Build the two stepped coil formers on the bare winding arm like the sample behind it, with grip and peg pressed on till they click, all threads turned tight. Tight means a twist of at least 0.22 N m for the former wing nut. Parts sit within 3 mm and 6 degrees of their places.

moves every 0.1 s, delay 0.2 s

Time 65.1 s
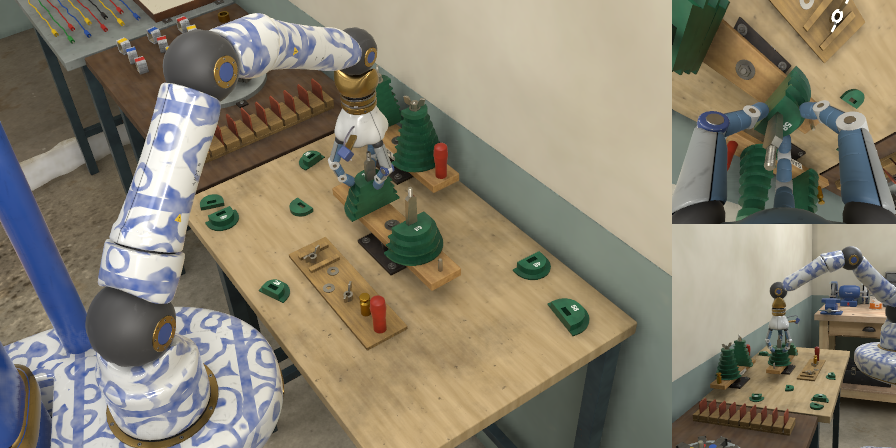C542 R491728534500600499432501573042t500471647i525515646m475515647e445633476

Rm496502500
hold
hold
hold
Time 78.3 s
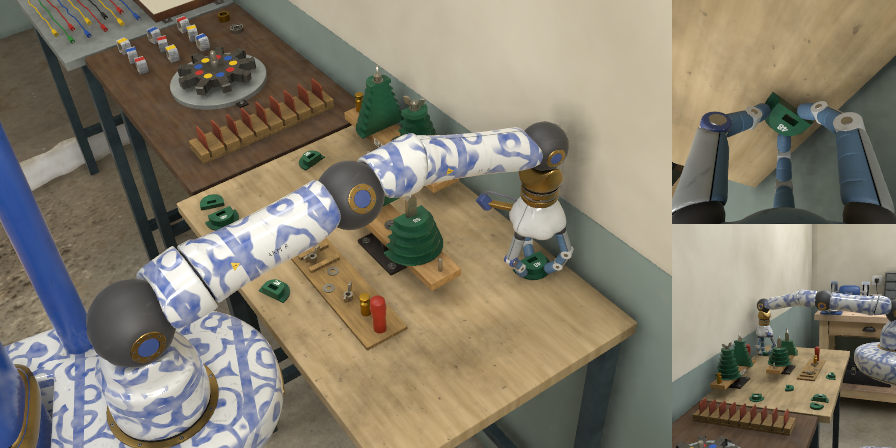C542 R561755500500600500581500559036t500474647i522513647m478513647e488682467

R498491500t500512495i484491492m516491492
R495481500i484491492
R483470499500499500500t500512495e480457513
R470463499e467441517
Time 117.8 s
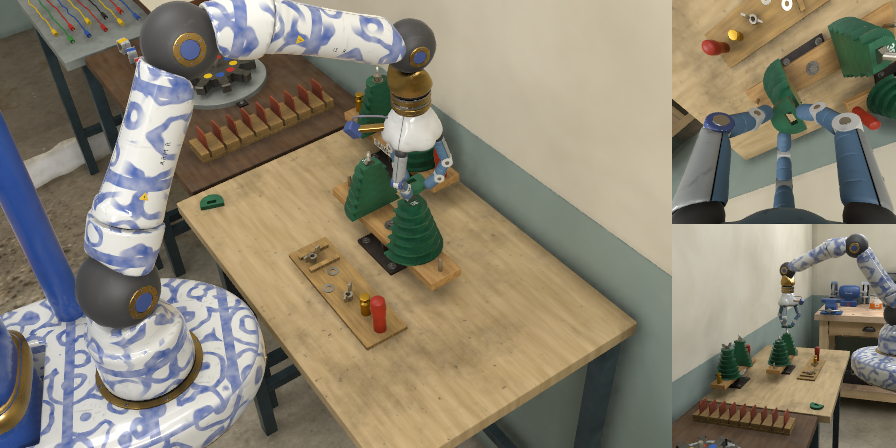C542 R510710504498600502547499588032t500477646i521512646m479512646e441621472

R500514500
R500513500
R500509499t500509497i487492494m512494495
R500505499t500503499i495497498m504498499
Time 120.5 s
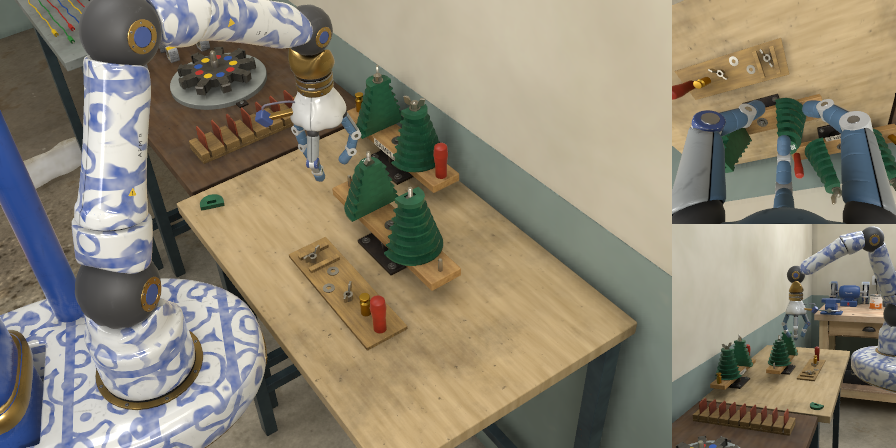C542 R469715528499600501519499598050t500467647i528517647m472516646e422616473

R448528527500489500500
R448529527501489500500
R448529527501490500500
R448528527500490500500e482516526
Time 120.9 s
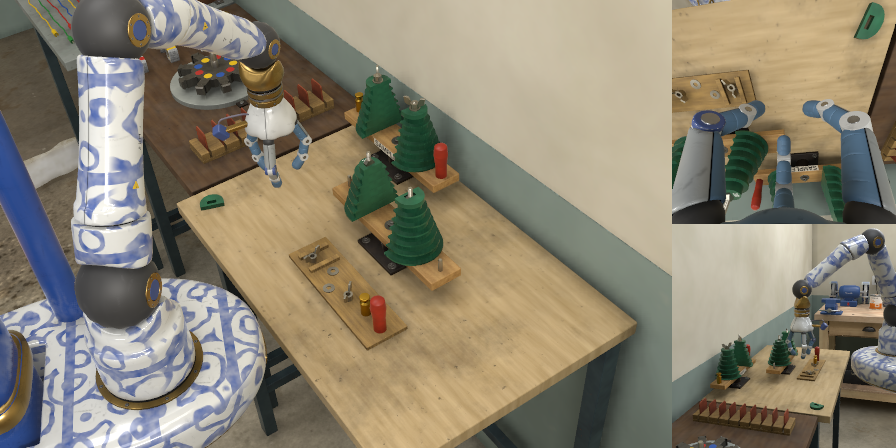C542 R450725539500600500506500600050t500467647i528517647m472516646e419618479

R448528528500490501500e480518527
R451527527501490501500
R454525524501491500500
R465518518500493500500
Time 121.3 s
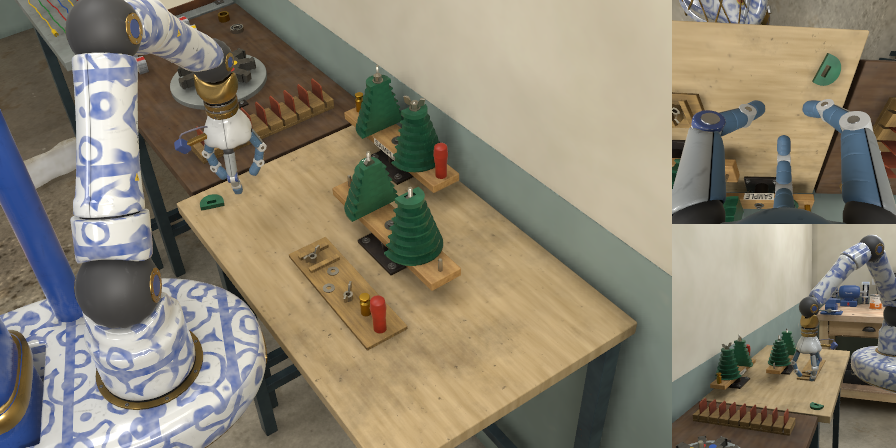C542 R428738552500600499490501600050t500467647i528517647m472516646e412625491

R477512512501495500500
R489506506
hold
hold
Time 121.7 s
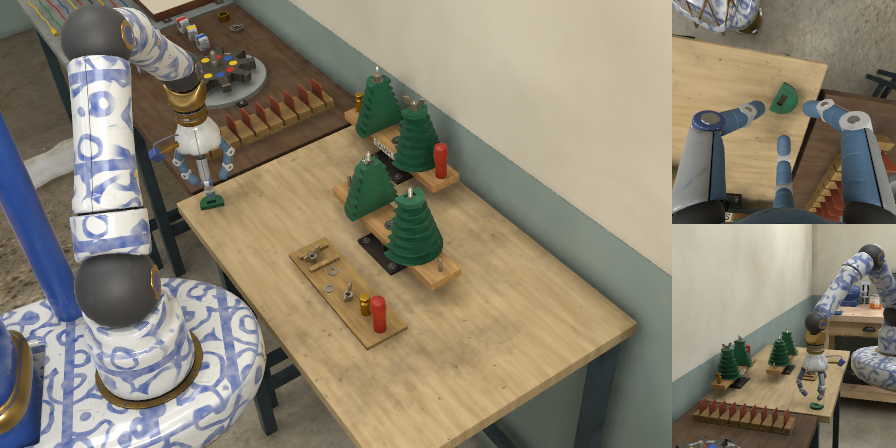C542 R413747561500600500479501598050t500467647i528517647m472516646e406632499

hold
hold
hold
hold
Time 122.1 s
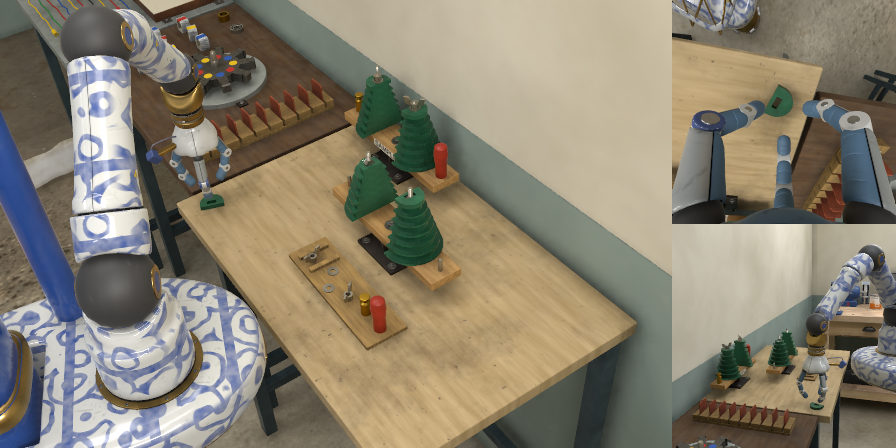C542 R412747561500600500479500598050t500467647i528517647m472516646e405633499

R501506499
R502514498500499500500
R502519498
R501520499
R500515499
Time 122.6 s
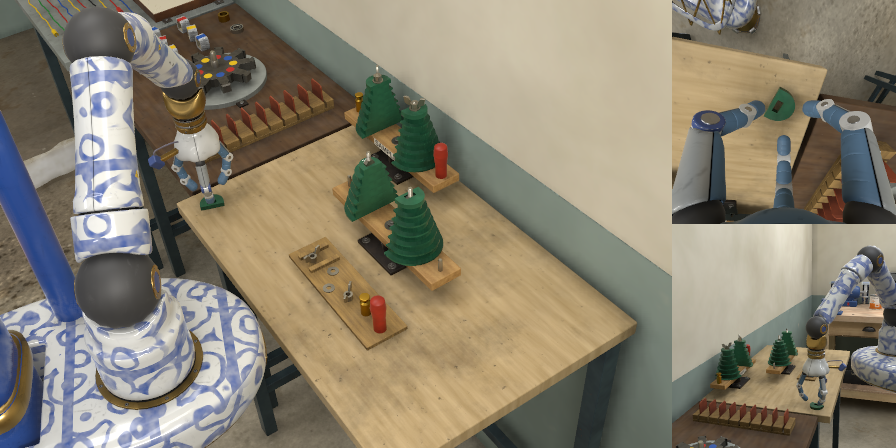C542 R412752561500600500478500598050t500467647i528517647m472516646e406635501

R500509500
hold
hold
Rt500503500i497498500m502499500
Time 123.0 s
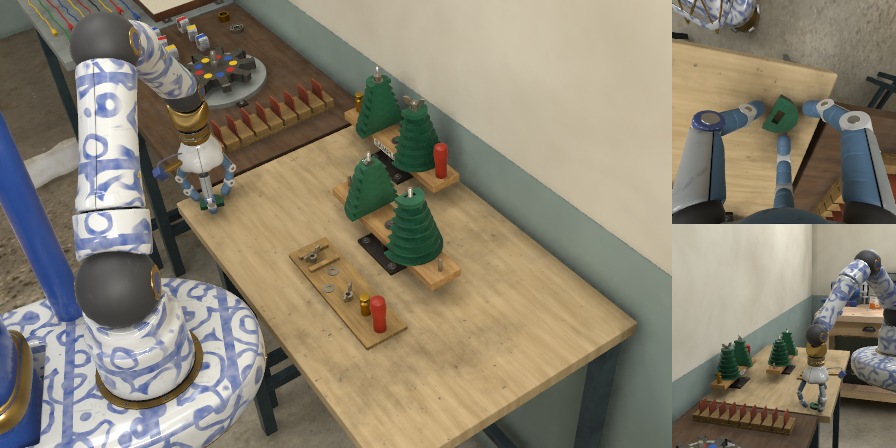C542 R412757561500600500478500598050t500467647i528516647m472516646e406637503

R500501499t500505500i495497500m504498500
Rt500505500
R500502500t500505500i495497500m504498500
Rt500505500i495497500m504498500
R500502501500500500500t500505500i495497500m504498500
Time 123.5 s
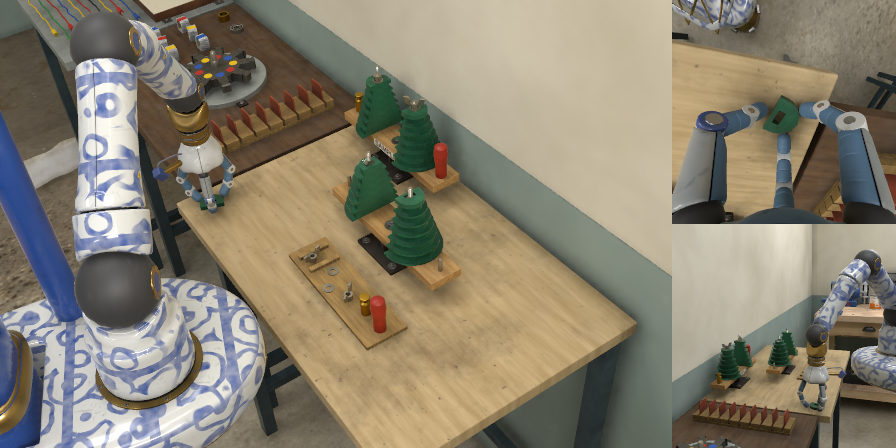C542 R412757561500600500478500598042t500471647i524514647m475514646e406637503

Rt500505500i495497500m504498500
R500502500t500501500i499500500m501499500
Rt500506498i493497497m506496498
Rt500510496i487493494m512493495
Rt500514494i483490491m517490491
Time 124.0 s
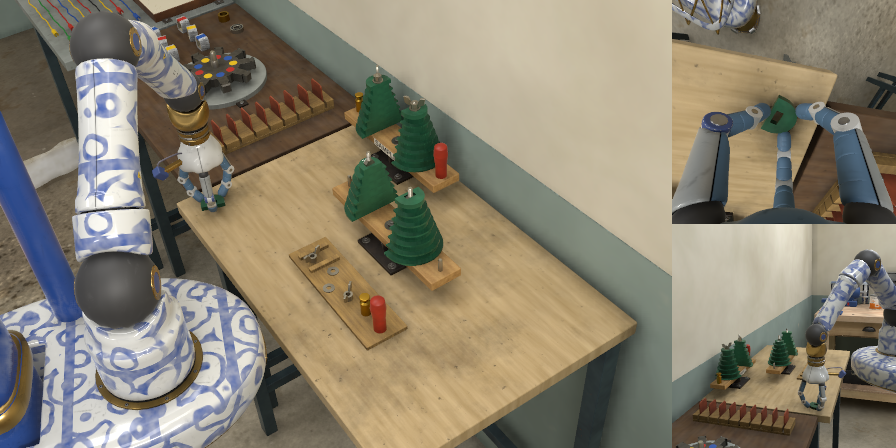C542 R412756561500600500478500598035t500474647i521512647m478513647e406637503

Rm516491492
hold
hold
R501492500
R506481499500499500500
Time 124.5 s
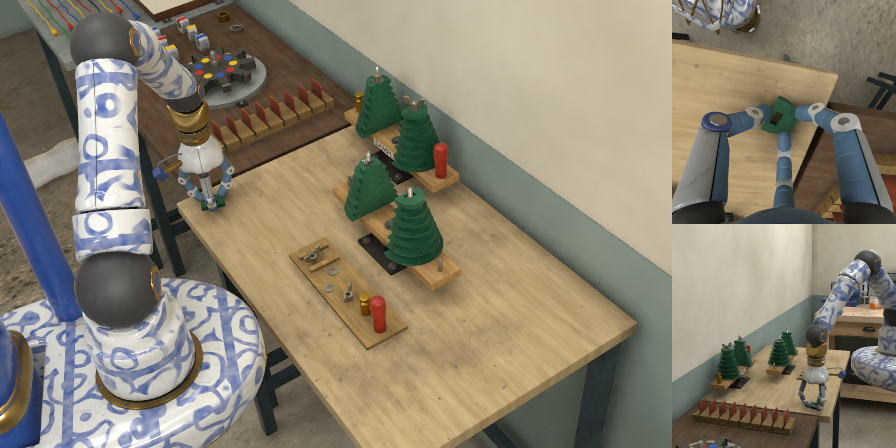C542 R412757561500600500478500598032t500475646i519511646m480512646e406637503

R520472495500497500500
R535470492500496500500
R545470490500495500500
R550471489500494500500
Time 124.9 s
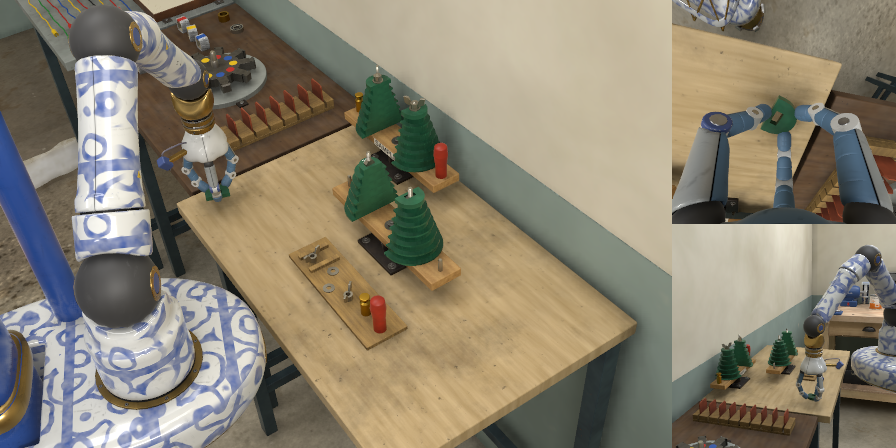C542 R421746559500600500475500597032t500475646i519511646m480512646e411631498

R553472489500494500500e521488484
R553473488499494500500
R552472488499494499500
R553472488500494499500
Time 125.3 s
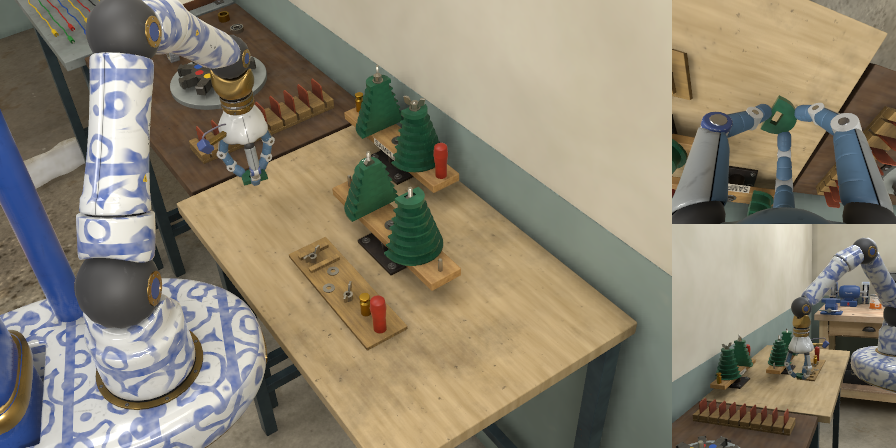C542 R440736554500600500467499594032t500475646i519511646m480512646e418626492

R552472488500493500500i486490493m514490493
R553472488499493500500
R552473488499494499500
R551474489500494499500
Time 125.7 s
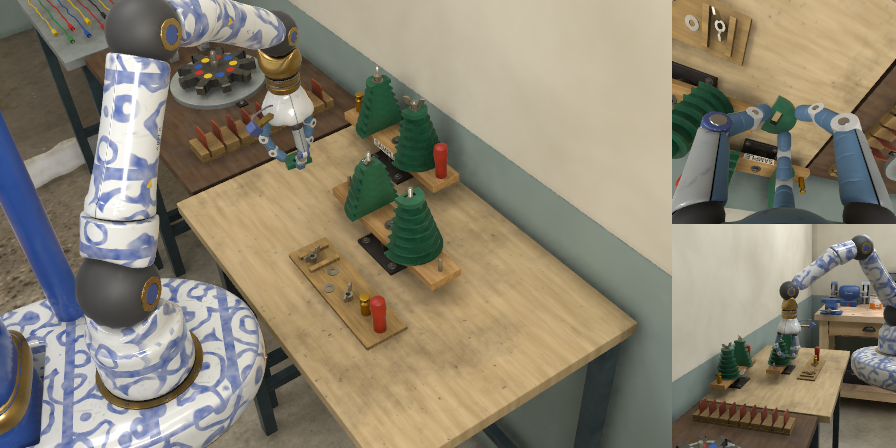C542 R462723547499600500458500591032t500475646i519511646m480512646e427623485

R549474489500494500500
R545476490500495500500
R534482492500496499500
R522489495500497499500e506504502
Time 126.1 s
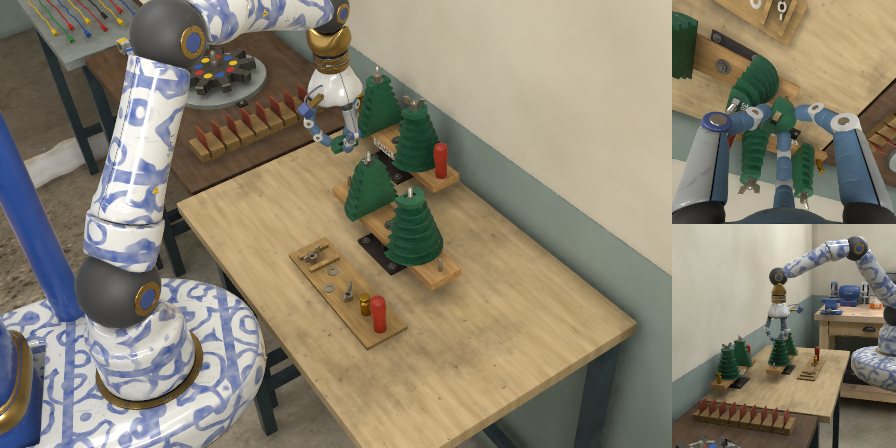C542 R484712542499600500450500586032t500475646i519511646m480512646e435624482

R511495497
R503498499
R500499500
hold
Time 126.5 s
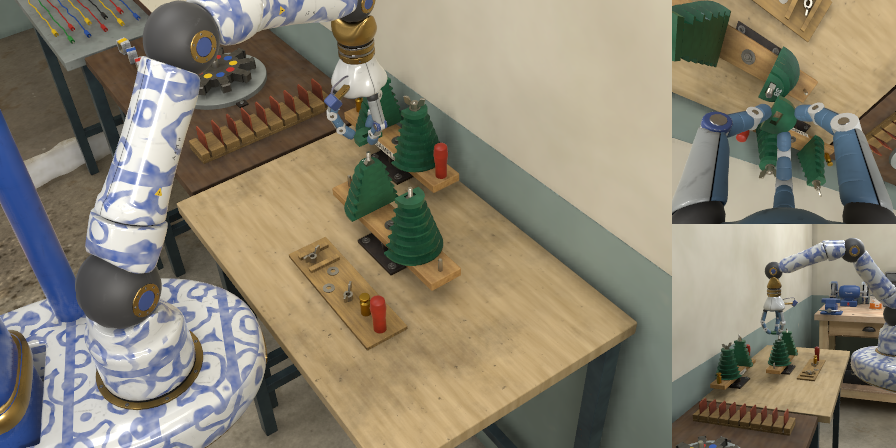C542 R492708539500600500447500585032t500475646i519511646m480512646e439625481

hold
hold
hold
R500501491
R500503483
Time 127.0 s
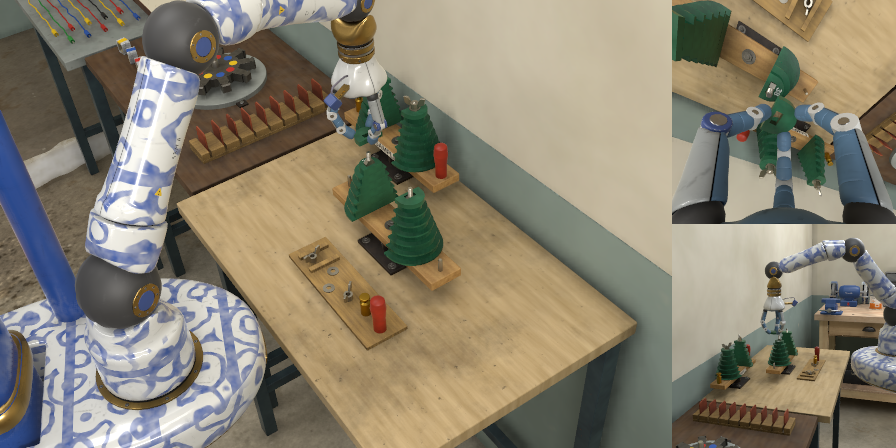C542 R492708540500600500447500585032t500475646i519511646m480512646e439625481

R499506485
R500508492
R500511497
R500514499i486489493m515490492
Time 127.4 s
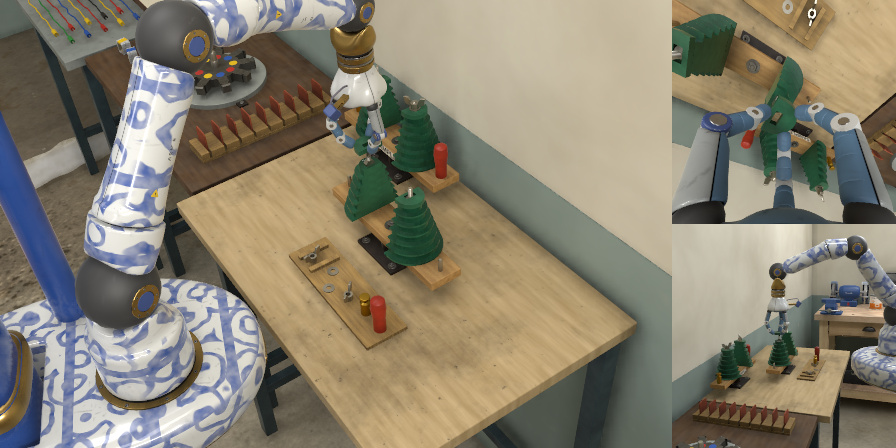C542 R491710534500600500447500585032t500475646i519511646m480512646e438623478

R500514500
R500513500t500510497i490492495m511492495
Rt500503499i496497499m504497499
R500502500t500499500i500501500m499500500
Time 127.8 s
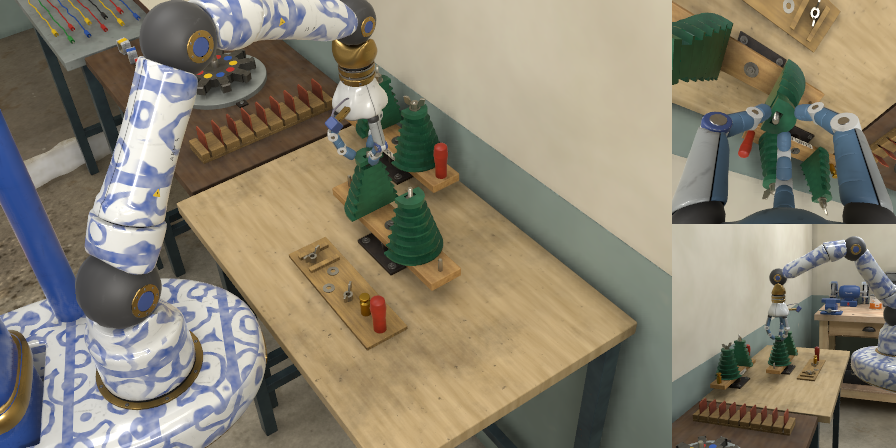C542 R492715534500600500447500585032t500475646i520511646m480512646e439624479

R500500500i501501500m499501500
Rt500499500i501501500m498501500
Rt500498500i502501500m498501500
Rt500496500i503502500m497502500
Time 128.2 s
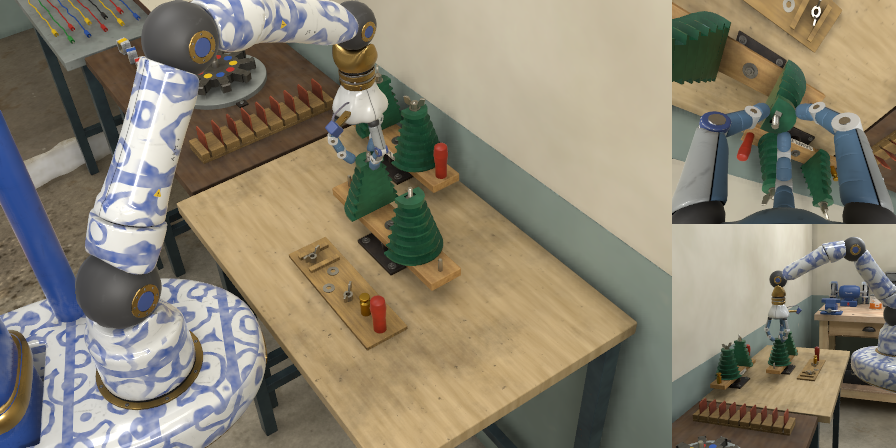C542 R492717534500600500447500585036t500473647i521512647m478513646e439624480

hold
Rt500499500i503502500m497501500
Ri503502500m498501500
hold
hold
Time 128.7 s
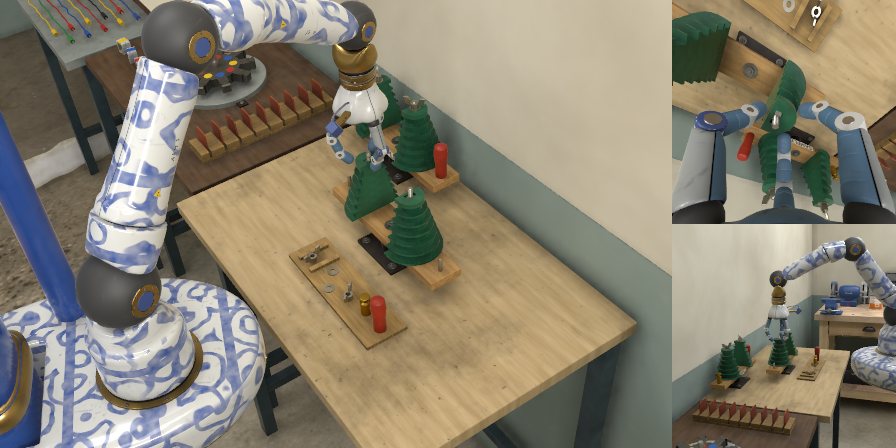C542 R492717534500600500447500585044t500470647i526515647m474515646e439624480

R500488500
R500476497
R501471480
R503474463t500502500i498499500m502499500
R504492449t500504499i495497499m504498499
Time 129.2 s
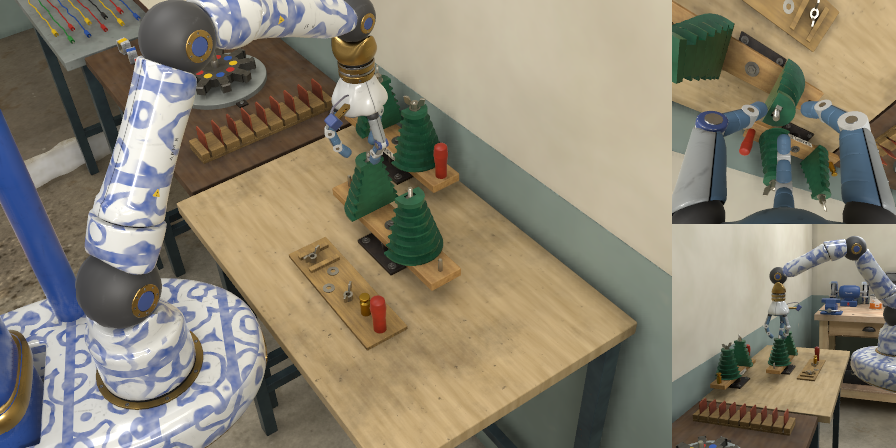C542 R492712534500600500447500585045t500470647i527515647m474515646e438623478

R505512442t500502500i498499500m502499500
R505524439t500504499i495497499m504497499
R504528439499499500500t500499500i501500500m500500501
R504531440
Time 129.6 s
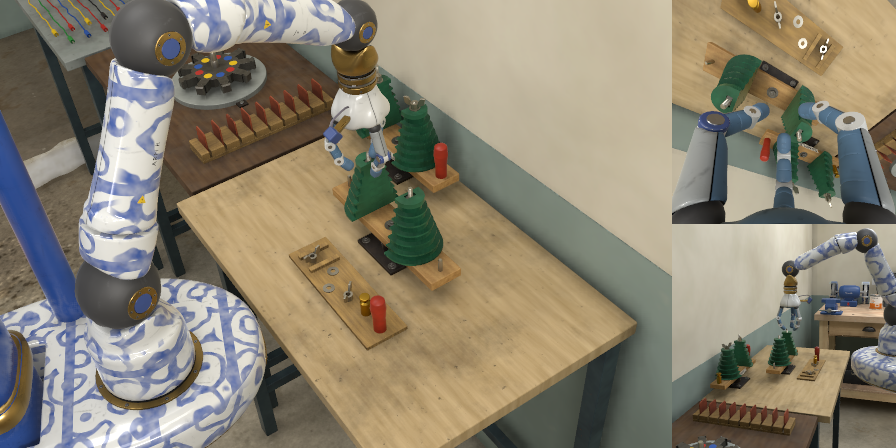C542 R492708513500600501447500585039t500473646i524514646m476514646e434616465

R504533443
R505533446e506500493
R504532449e509501496
R503525461
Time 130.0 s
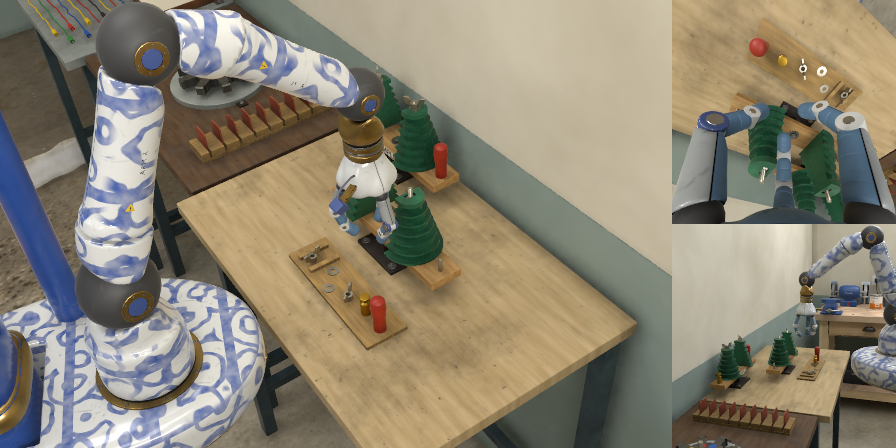C542 R493722488500600501446499584040t500472646i524513646m476514647e433613457

R502516474
R500507488
R500502497
hold
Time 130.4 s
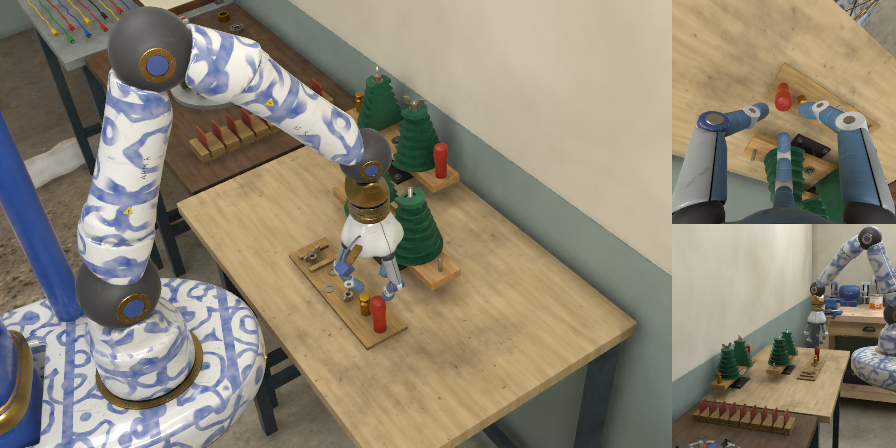C542 R494733471500600501446499584040t500472646i524514646m476514647e437614455

hold
hold
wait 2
R499506500500499500500
R498512501
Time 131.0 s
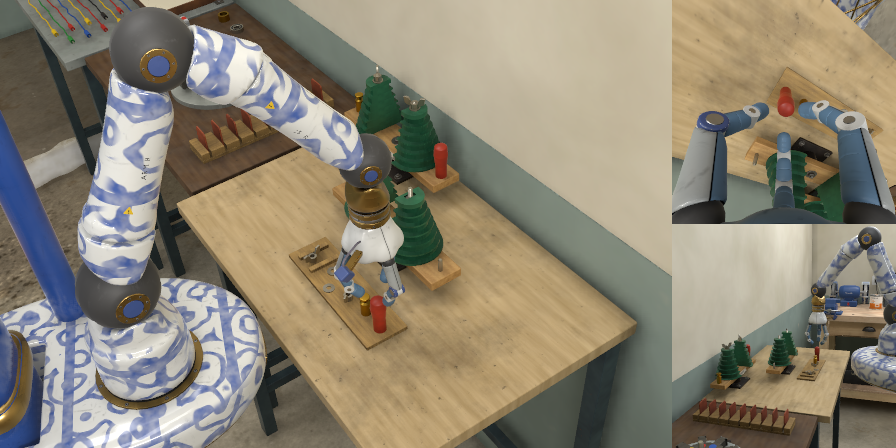C542 R494733470500600500446500584040t500472646i524514646m476514647e437614455

R498516501500499500500
R499517500t500502500i498499500m503498499
R500514500t500504500i496498500m505497499
R500508500t500504500m505497500
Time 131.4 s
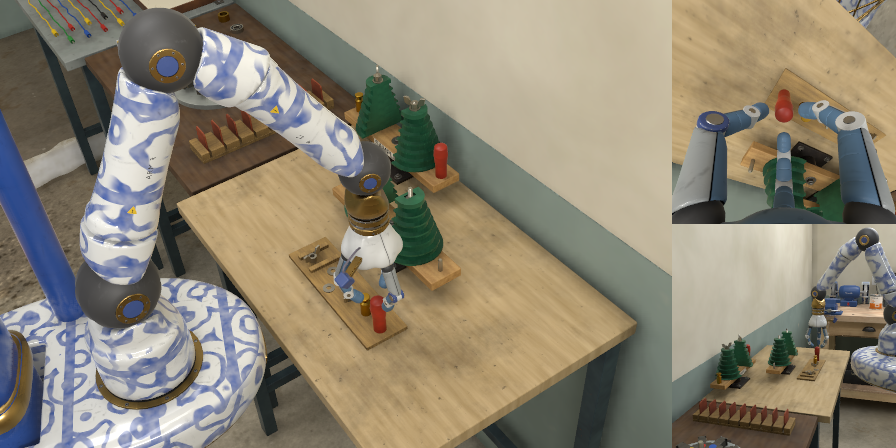C542 R493738470500600500445500583040t500472646i524514646m476514647e440615456

R499503500t500504500i496498500m504498500
Rt500504500i496498500m504498500
Rt500504500i496498500m504498500
Rt500504500i496498500m504498500
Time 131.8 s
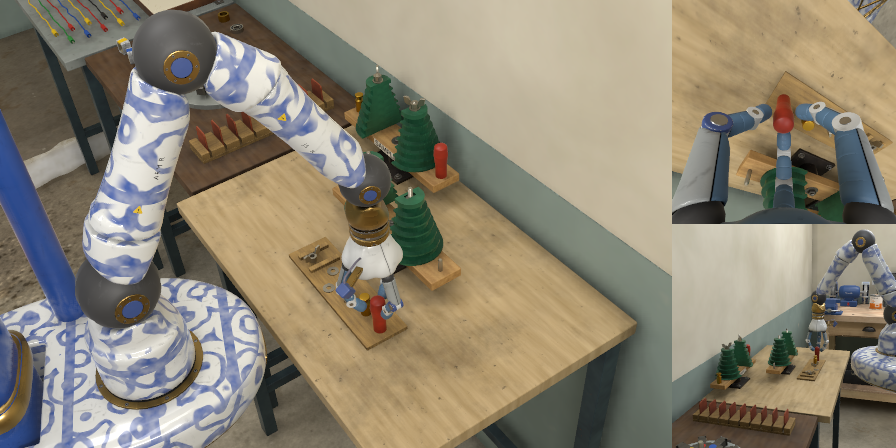C542 R493742470500600500445500583031t500476646i521512646m481511647e443617458

Rt500504500i496498500m504498500
R500500500t500504500i496498500m501500500
Rt500502499i496498498m504497498
Rt500508496i489493494m512493493
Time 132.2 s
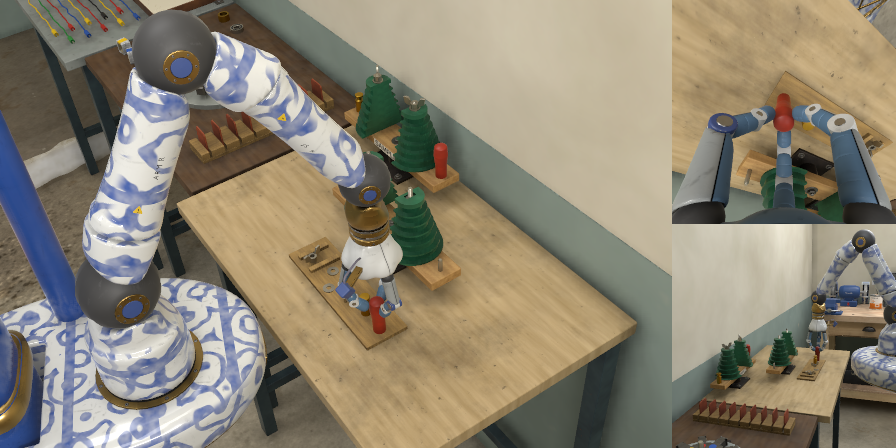C542 R493742470500600500445500583023t500480647i517510647m484509647e443617458

R500499500t500511495i486491492m516491491
R500493500i487492493m515492492
R502485501t500510495m514492493
R509478507m513492493
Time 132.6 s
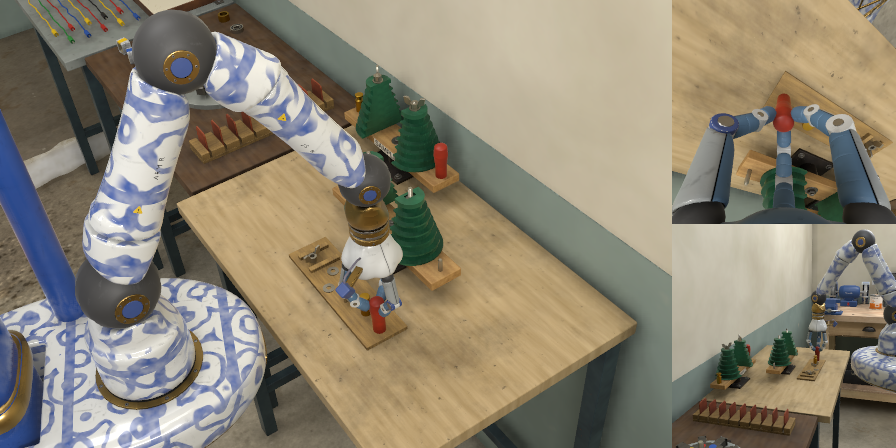C542 R493741470500600500445500583020t500481646i516509646m486508646e442616457

R519473514
R530468523
R538464530t500511495i485492492m514492492
R540464531500499500500t500512494i483491490m516491490
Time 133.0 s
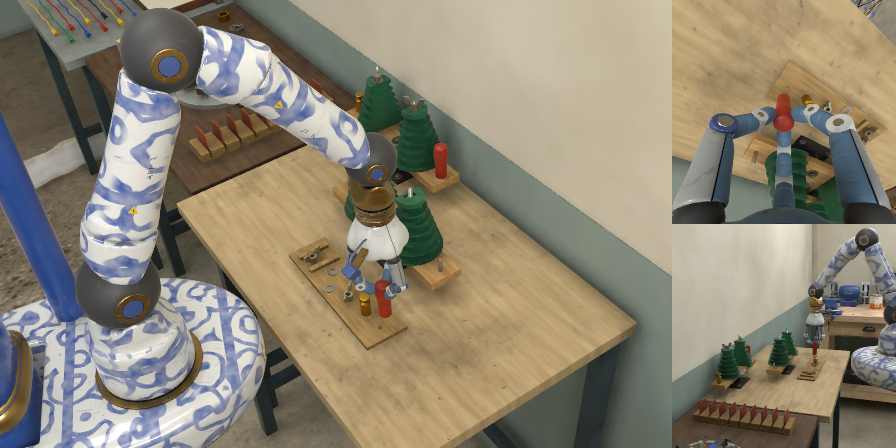C542 R497733473500600500445500583019t500482646i516509646m486508646e440615457

R538466530t500514493i482490489m518490489
R529474522t500515493i481490489m519489489e513511513
R519483515
R510491508
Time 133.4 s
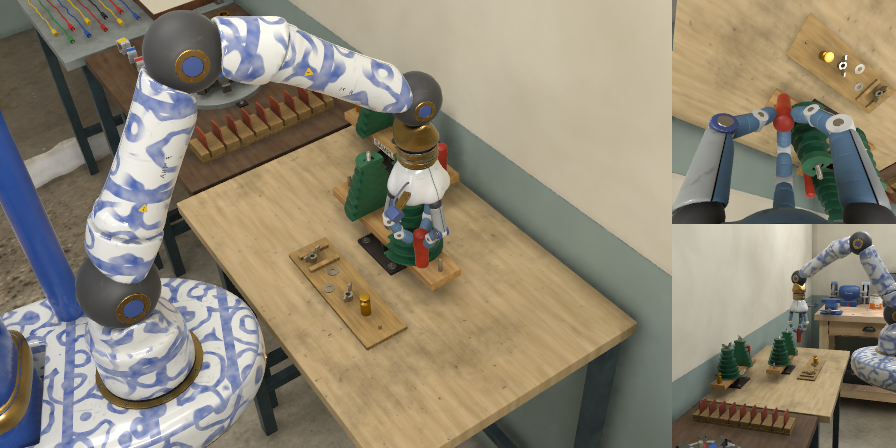C542 R516716486500600500444500583019t500482646i515509646m486508646e447620462

hold
Rt500509496i487493493m513493493
hold
hold
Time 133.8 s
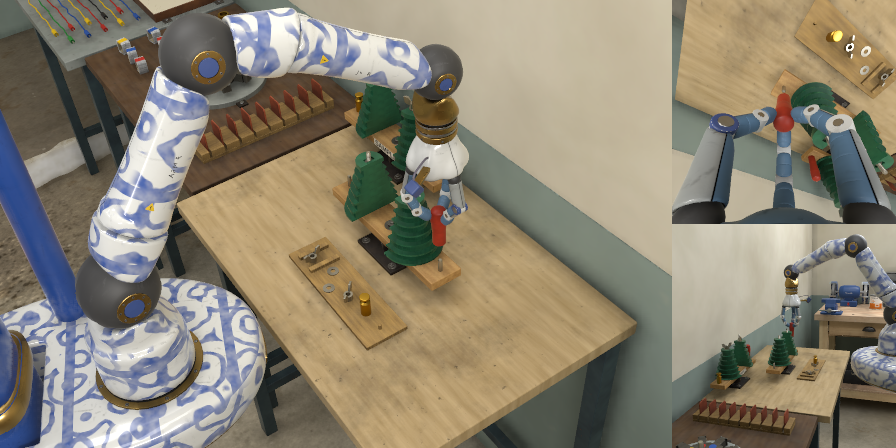C542 R519713489500600500444500583019t500482646i515509646m486508646e448621464

hold
hold
R500508500
R501516501
R501519502
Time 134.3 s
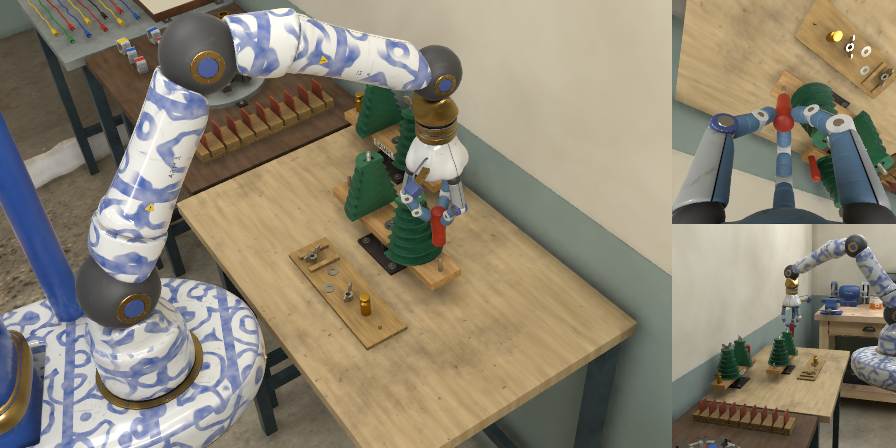C542 R519713489500600500444500583019t500482646i515509646m486508646e448621464

R501519501
R500514500
R500509500
R500506500
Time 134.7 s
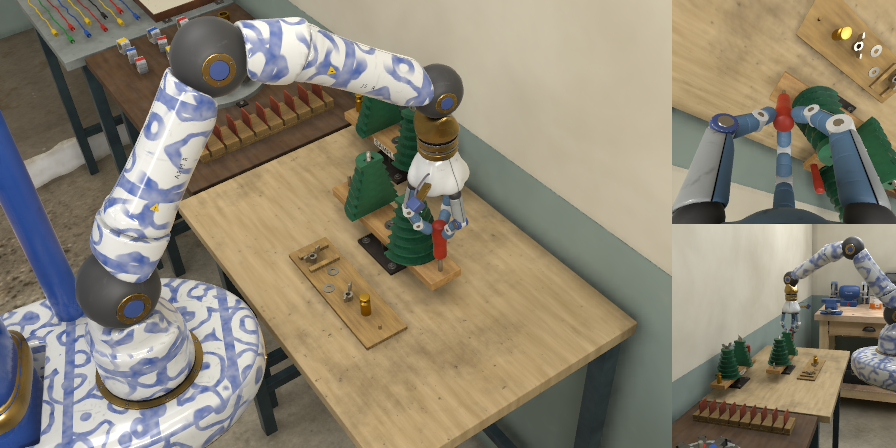C542 R520721489500600500444500583019t500482646i515509646m486508646e451623465

R500507500
R500508500
R500508500
R500506500
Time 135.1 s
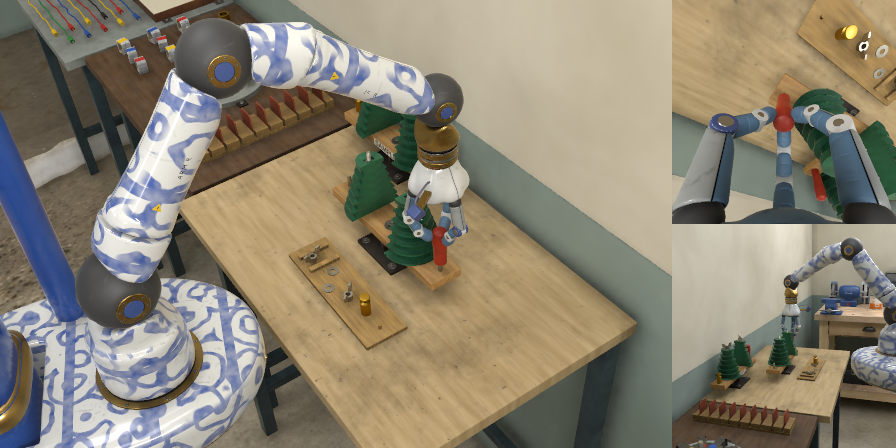C542 R520725490500600500444500583019t500482646i515509646m486508646e452624466

hold
hold
hold
R500503500t500516492i479488487m521488487
R500507500t500523487i472483479m529484479
